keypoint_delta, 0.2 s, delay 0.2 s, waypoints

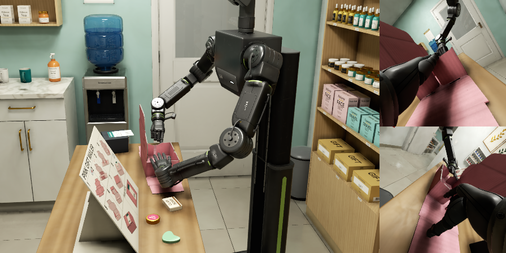R -127 731 1882, 1 96 -26, 6 -26 -96, 59, tips 13 -10 103, 13 86 105, 6 37 62, -8 34 56, -18 33 51. L -92 756 1618, -1 78 62, 25 60 -76, 23, tips 41 -89 62, 23 -121 81, 4 -129 86, -15 -122 82, -33 -103 72. Base. Camera 768, 0 32 95, 100 -1 0

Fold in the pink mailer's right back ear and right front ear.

R506500468500499496505501506t500501500i499503498m500500500r500500501l500500500 L503513502504505493500499503t509506505i500500500m500500500r500500500l497506506 B500500500
